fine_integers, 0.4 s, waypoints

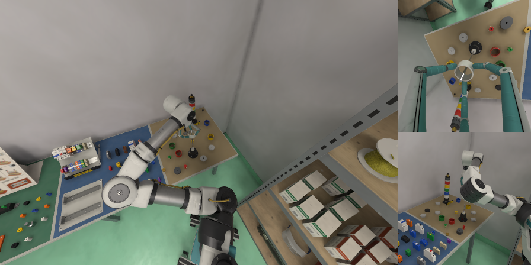R 314 -542 274, -15 -24 -96, 99 -7 -13, 46, tips 0 -29 199, 25 15 199, -26 15 199. Base. Head -74 53. Camera 131 -77 947, 17 -58 -80, -96 -28 0
31416,-54221,27368,22013,20922,-4224,4564,0,-2878,19852,2470,1484,19884,-2632,1452,19884,0,0,0,-12876,9234

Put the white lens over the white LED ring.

31375,-54127,14417,21929,20830,-4566,3104,0,-1973,19654,1335,724,19581,-1379,660,19556,12,-10,-2,-12867,9234
